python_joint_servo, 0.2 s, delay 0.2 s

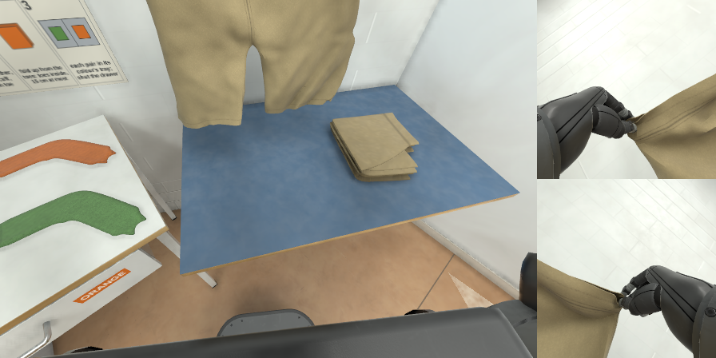R joints 134 38 -106 68 82 -26 33, 693 -194 640, 78 23 -58, 55 16 82, 0, tips 13 40 103, 18 50 105, 3 41 106, -11 39 102, -23 40 92. L joints 148 34 -118 86 56 -41 74, 642 147 641, 81 -7 -58, -58 5 -82, 0, tips 13 -32 105, 18 -45 106, 4 -42 105, -11 -38 102, -23 -40 92. Torso joints 684. Base. Head -5 52. Camera 129 -6 567, 60 -6 -80, -9 -100 0
right.servo_j([2.334, 0.663, -1.851, 1.194, 1.423, -0.450, 0.578])
right.gripper.move(0.000)
right.move_thumb(0.013, 0.040, 0.103)
right.move_index(0.018, 0.050, 0.105)
right.move_middle(0.003, 0.041, 0.106)
right.move_ring(-0.011, 0.039, 0.102)
right.move_little(-0.023, 0.040, 0.092)
left.servo_j([2.578, 0.588, -2.068, 1.497, 0.982, -0.710, 1.286])
left.gripper.move(0.000)
left.move_thumb(0.013, -0.032, 0.105)
left.move_index(0.018, -0.045, 0.106)
left.move_middle(0.004, -0.042, 0.105)
left.move_ring(-0.011, -0.038, 0.102)
left.move_little(-0.023, -0.040, 0.092)
torso.move(0.684)
base.move(0.000, 0.000, 0.000)
head.move(-0.092, 0.916)

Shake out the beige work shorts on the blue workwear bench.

right.servo_j([2.256, 0.926, -1.837, 1.677, 0.803, -0.506, 1.129])
right.move_thumb(0.019, 0.077, 0.074)
right.move_index(0.017, 0.026, 0.093)
right.move_middle(0.005, 0.027, 0.097)
left.servo_j([2.547, 0.749, -2.088, 1.925, 0.637, -0.901, 1.619])
left.move_thumb(0.020, -0.077, 0.073)
left.move_index(0.014, -0.016, 0.090)
left.move_middle(0.004, -0.030, 0.097)
left.move_ring(-0.010, -0.039, 0.102)
